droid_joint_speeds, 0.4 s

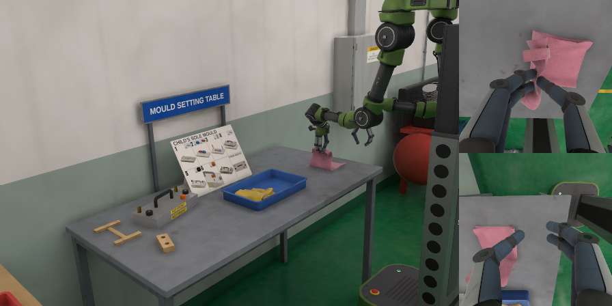R joints -26 -18 115 -14 -60 -158, 393 -97 136, 0 0 -100, -99 -11 0, 35, tips 0 -26 146, 12 25 146, -12 25 146. L joints -8 12 80 40 -87 96, 532 83 110, 0 0 -100, -2 -100 0, 0, tips 0 9 145, 12 -6 147, -12 -6 147. Torso joints 830. Base. Camera -810 1998 833, 70 -64 -30, -69 -73 -5

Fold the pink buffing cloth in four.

[0.00, 0.00, 0.00, 0.00, 0.00, 0.00, 0.72, 0.000, 0.000, 0.000, 0.000, 0.000, 0.000, 0.000, 0.000, 0.000, -0.15, 0.05, -0.22, 0.00, 0.22, 0.00, 1.00, 0.000, 0.000, 0.000, 0.000, 0.000, 0.000, 0.000, 0.000, 0.000, 0.000, 0.000, 0.000, 0.000]
